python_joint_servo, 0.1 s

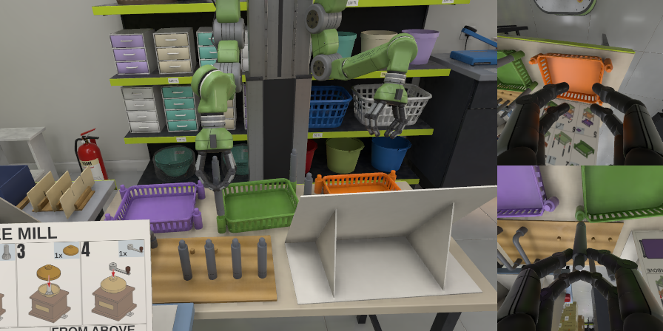R joints 7 -5 38 74 148 107 49, 577 -246 168, 35 -1 -94, -1 100 -1, 14, tips 18 -15 145, 18 15 145, -18 5 141, -18 -5 142. L joints 31 -37 40 113 150 133 18, 357 271 194, 29 -19 -94, 0 98 -19, 34, tips 18 25 147, 18 -25 147, -18 -25 147, -18 25 147. Torso joints 773. Base. Camera 1258 -190 613, -87 3 -50, 5 100 -3
right.servo_j([0.115, -0.080, 0.667, 1.300, 2.585, 1.860, 0.860])
right.gripper.move(0.014)
right.move_thumb(0.018, -0.015, 0.145)
right.move_index(0.018, 0.015, 0.145)
right.move_middle(-0.018, 0.005, 0.141)
right.move_ring(-0.018, -0.005, 0.142)
left.servo_j([0.534, -0.645, 0.697, 1.966, 2.610, 2.324, 0.322])
left.gripper.move(0.034)
left.move_thumb(0.018, 0.025, 0.147)
left.move_index(0.018, -0.025, 0.147)
left.move_middle(-0.018, -0.025, 0.147)
left.move_ring(-0.018, 0.025, 0.147)
torso.move(0.773)
base.move(0.000, 0.000, 0.000)

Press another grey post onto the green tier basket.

right.servo_j([0.116, -0.114, 0.675, 1.327, 2.579, 1.864, 0.857])
right.gripper.move(0.000)
right.move_thumb(0.018, 0.013, 0.130)
right.move_index(0.018, -0.024, 0.121)
right.move_middle(-0.018, -0.024, 0.122)
right.move_ring(-0.018, 0.024, 0.123)
left.servo_j([0.535, -0.646, 0.697, 1.967, 2.611, 2.324, 0.321])
left.gripper.move(0.035)
left.move_thumb(0.018, 0.026, 0.147)
